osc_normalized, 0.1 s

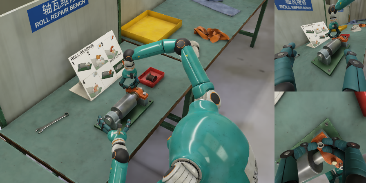R 523 -403 95, 0 -1 -100, -77 -64 0, 10, tips 0 -15 130, 12 12 131, -12 12 131. L 458 -25 195, 50 -87 -7, -85 -47 -23, 126, tips 0 75 145, 12 -74 147, -12 -74 147. Base. Camera 20 917 1258, 25 -72 -65, -94 -34 2

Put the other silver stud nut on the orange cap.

[0.000, 0.000, 0.075, 0.000, 0.000, 0.000, 0.73, 0.000, -0.010, 0.001, 0.000, 0.014, 0.001, 0.000, 0.014, 0.000, 0.000, 0.000, 0.000, 0.000, 0.000, 0.000, -1.00, 0.000, 0.000, 0.000, 0.000, 0.000, 0.000, 0.000, 0.000, 0.000, 0.000, 0.000, 0.000]
